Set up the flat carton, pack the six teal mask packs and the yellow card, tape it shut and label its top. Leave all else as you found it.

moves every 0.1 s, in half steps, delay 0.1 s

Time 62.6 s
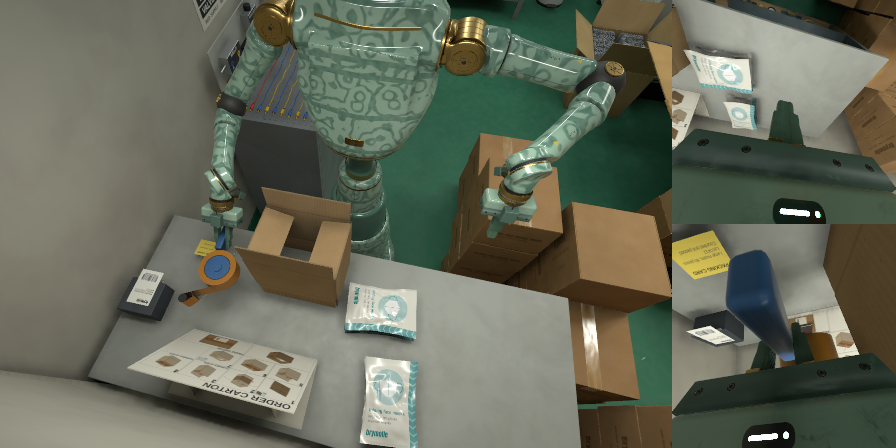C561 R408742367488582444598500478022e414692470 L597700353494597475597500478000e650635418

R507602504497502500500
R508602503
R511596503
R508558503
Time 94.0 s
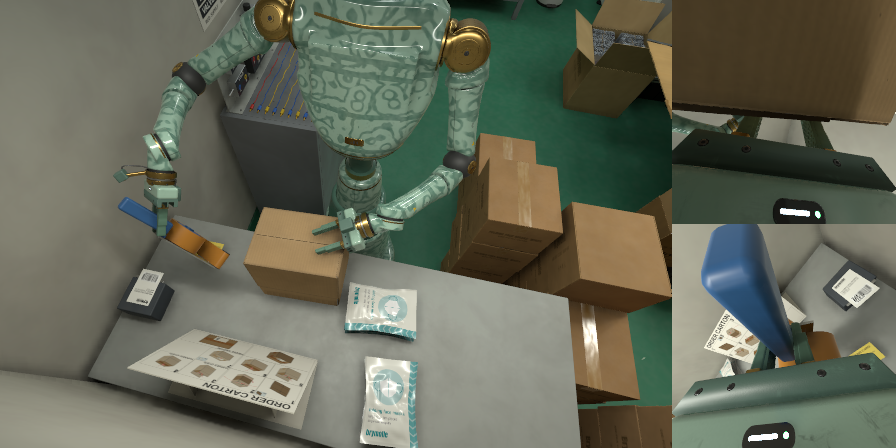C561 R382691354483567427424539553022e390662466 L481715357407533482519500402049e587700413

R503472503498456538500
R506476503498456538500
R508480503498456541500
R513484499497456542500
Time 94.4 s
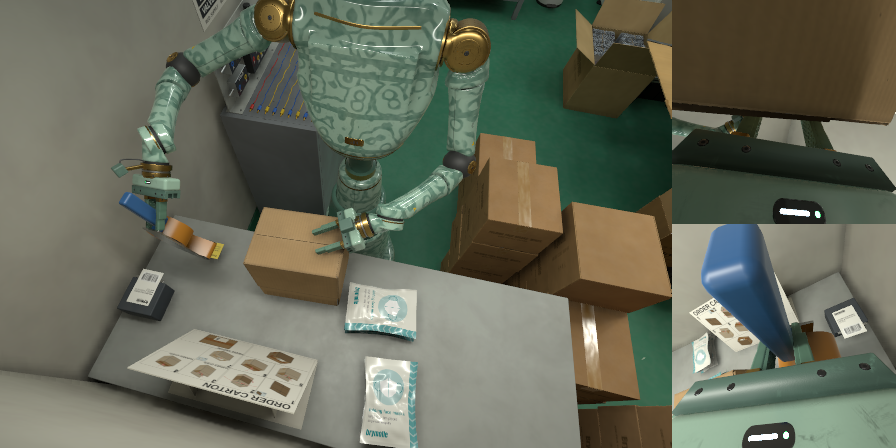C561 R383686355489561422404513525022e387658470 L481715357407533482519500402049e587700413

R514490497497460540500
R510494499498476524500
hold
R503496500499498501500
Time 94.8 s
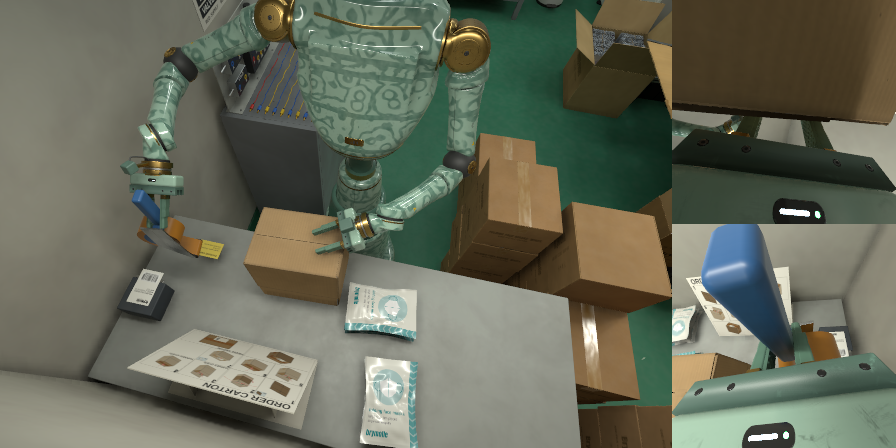C561 R385685355493558419400496506022e387656471 L481715357407533482519500402049e587700413

R500498500
hold
hold
Le514490483
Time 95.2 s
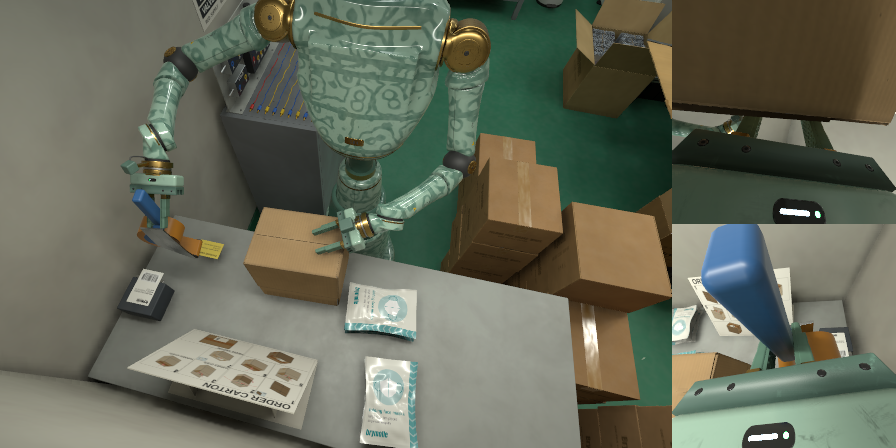C561 R385685354493558419400495506022e387656471 L481715357407533482519500402049e587700413

Le531476461
Le537464447
Le534458444
Le529456446
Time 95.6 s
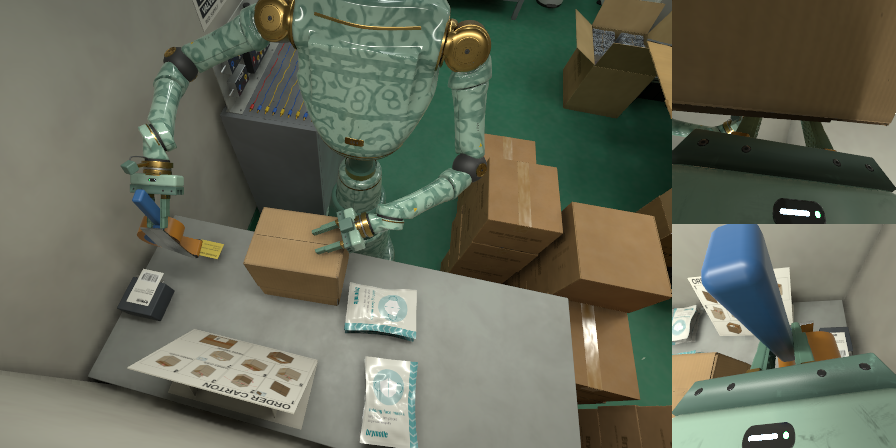C561 R385685354493558419400495506022e387656471 L481715357407533482519500402049e594693404

Le523454446
Le517452449
L503512500e510460459
Le504478476
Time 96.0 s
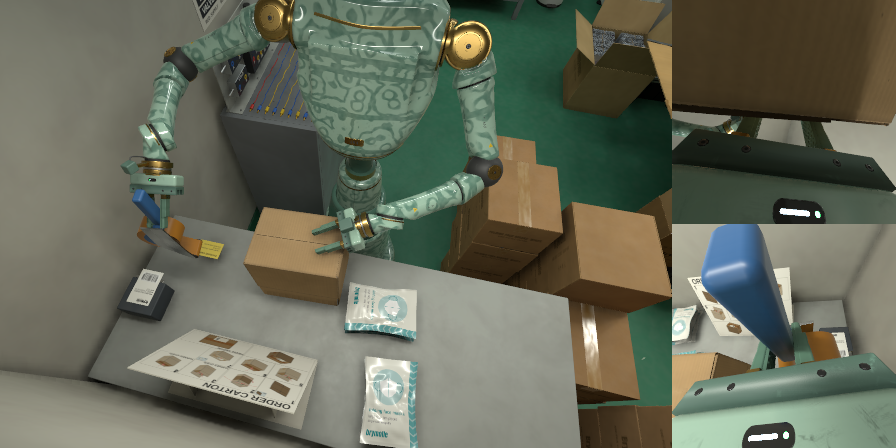C561 R385685354493558419400495506022e387656471 L481715357407532482519500402049e598684394

hold
hold
hold
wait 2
L501512501 B500501500
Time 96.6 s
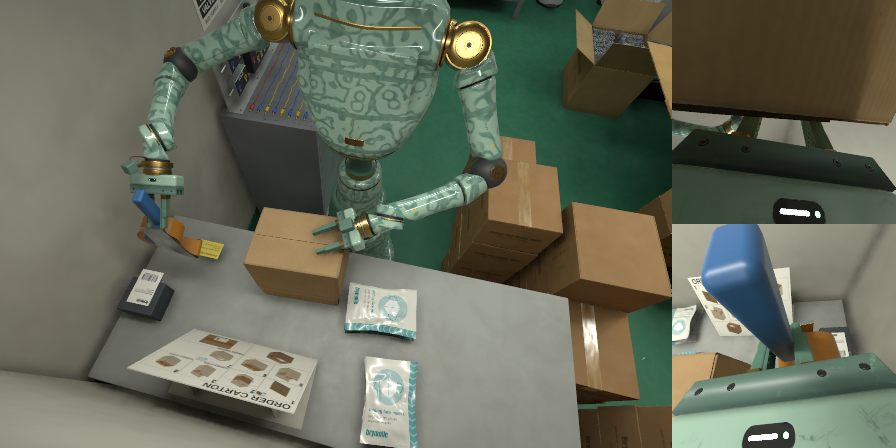C561 R385685354493558419400495506022e387656471 L481715357407533482519500402049e598683393

L499512501 B500503499
L496512501 B499504498
L494512503 B499505498
L491512503501498496500 B499507498
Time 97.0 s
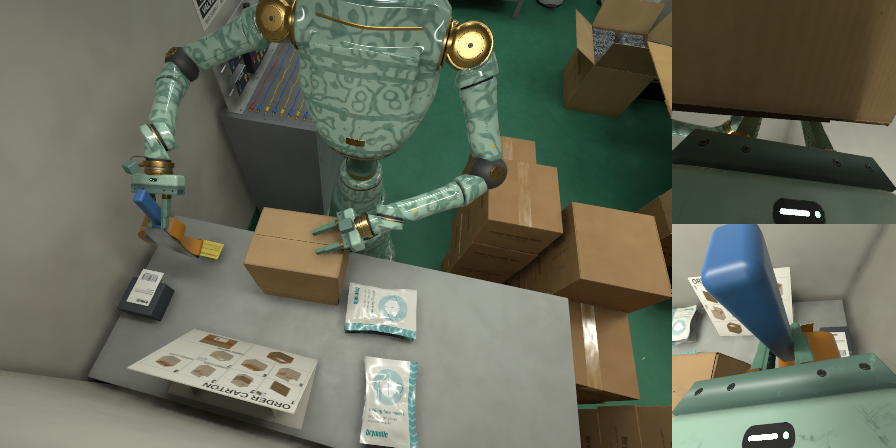C561 R386685355492558419400495506022e388656471 L481715357407533483518500402049e598684393

L489512503 B499508497
L490512501 B499509497
L487512501 B499511497
L484512501500498497500 B499512496
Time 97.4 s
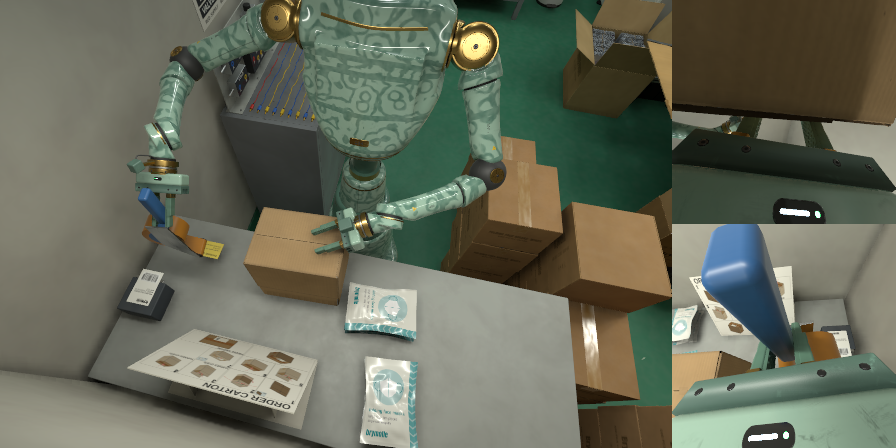C561 R388685355492558419400495507022e391656472 L481715357407533483518500402049e598685393

L484512501 B499513495
L482512504501498496500 B498513495
L480512503501498496500 B498514495
L479512504501498496500 B498515495
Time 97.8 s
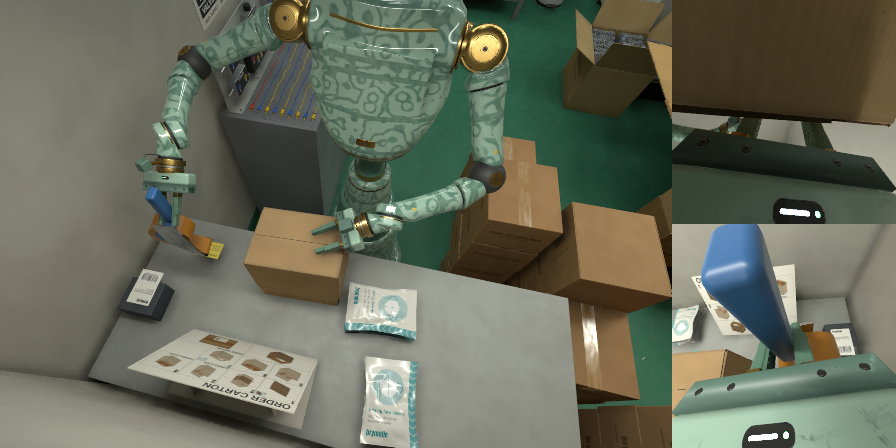C561 R392685356491558419400495508022e396656473 L480715357407532483518500402049e599688392

L479512501501498496500 B498516495
L479512501501498496500 B498516495
L477512503501496496500 B499517494
L476512504 B498517494
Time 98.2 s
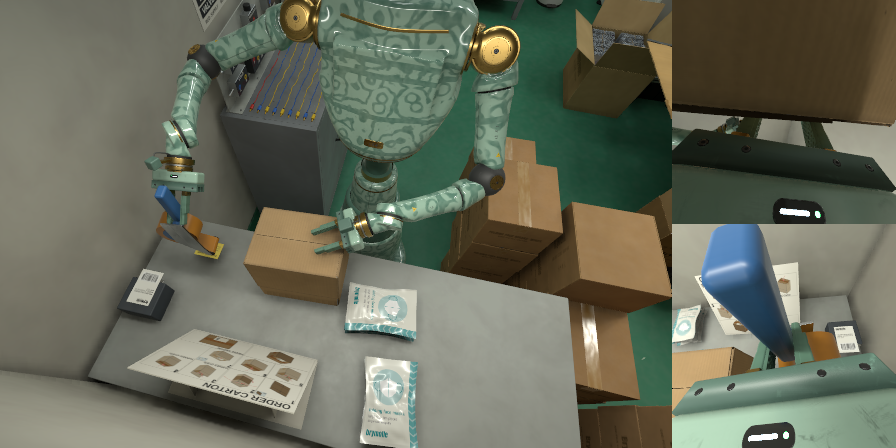C561 R398685357489558419401495510022e404656474 L480715357407533483518500402049e599690391

L475512503 B498517494
L475512503500498497500 B498518494
L475512503500496497500 B498518494
L477512503 B498517494
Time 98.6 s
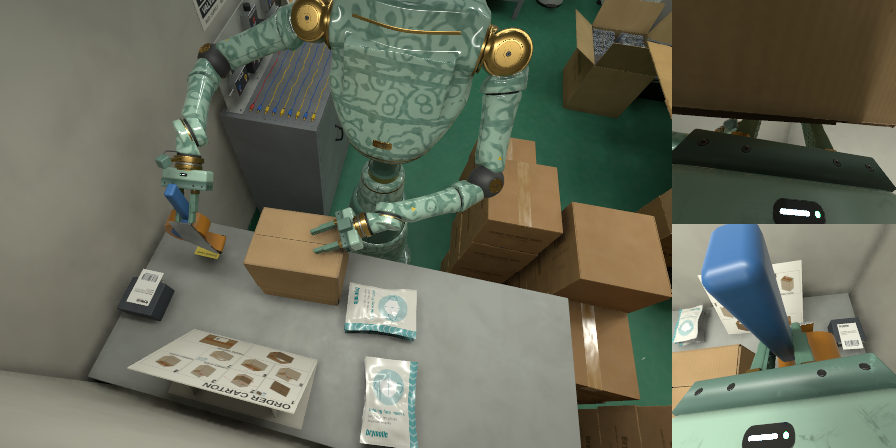C561 R403685358488558419401495511022e410656474 L480715358407532483518500402049e599692391

L477512503501498496500 B498517494
L475512503501498496500 B498517494
L477512503501496496500 B498516494
L479512501 B498516495
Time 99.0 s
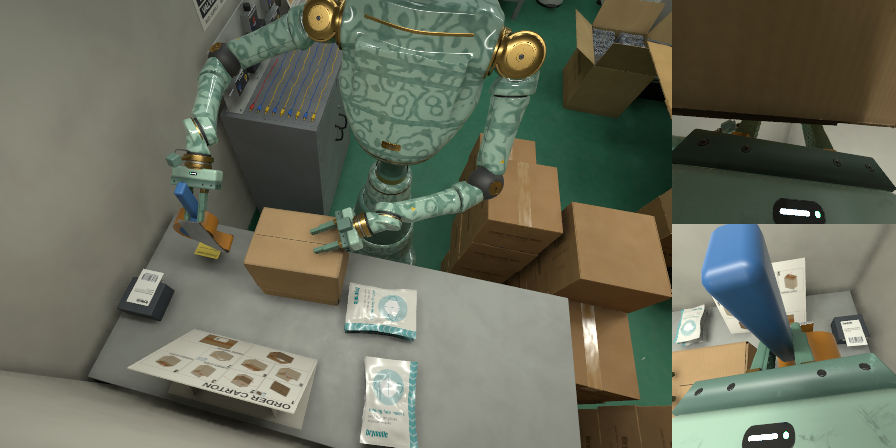C561 R408685359487558420401495513022e417656475 L480715358407532483518500402049e599693390

L479512501 B498515495
L482512501501498496500 B499514495
L480512503 B499513495
L482512501501498496500 B499513496
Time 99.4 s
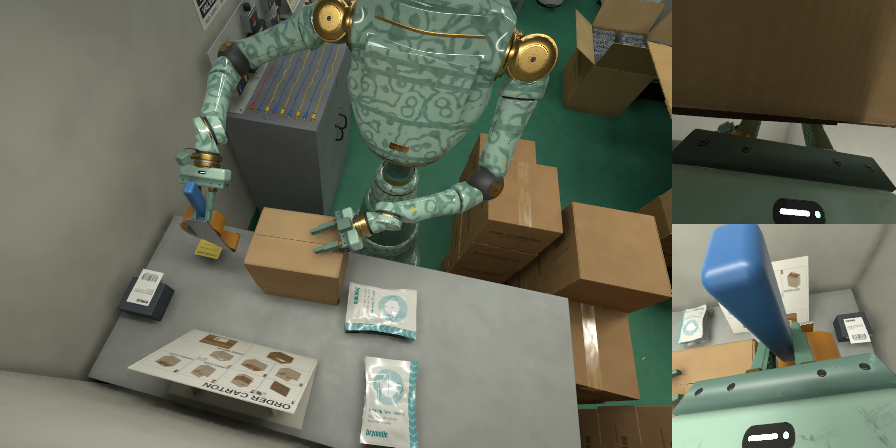C561 R412685360485558420401495515022e424656476 L480715358407533483518500402049e599693390

L484512501501498496500 B498512496
L489512503 B498510497
L489512503501498496500 B499509497
L489512503 B500508497
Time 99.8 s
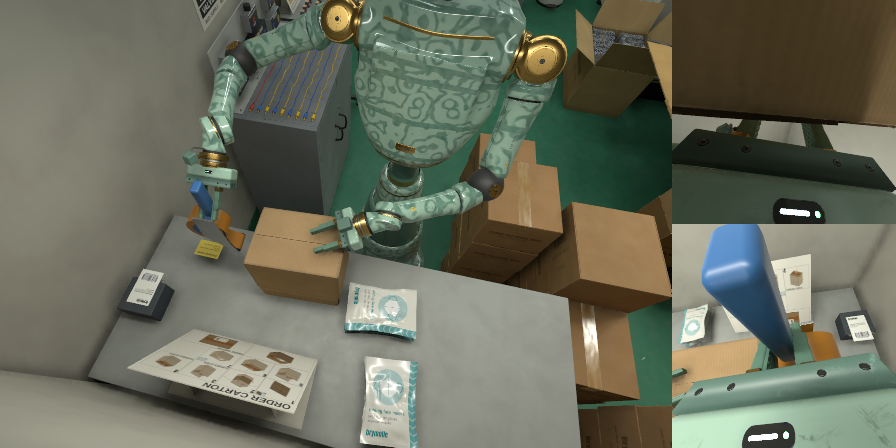C561 R416685360485558420401495516022e429656476 L480715358407533483518500402049e599693390

L490512499 B499507497
L493512499500498497500 B499505498
B500504499
L500512503
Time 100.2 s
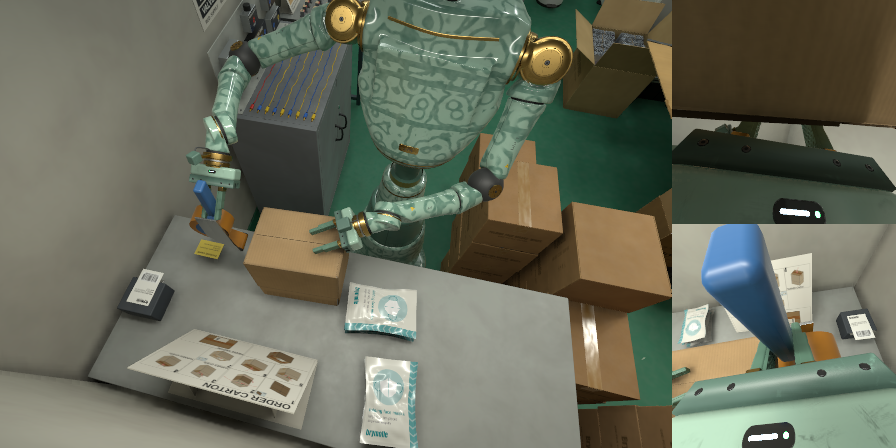C561 R418685361484558420401495516022e432656477 L479715358407532482518500402049e599693389

B500501500
hold
hold
hold
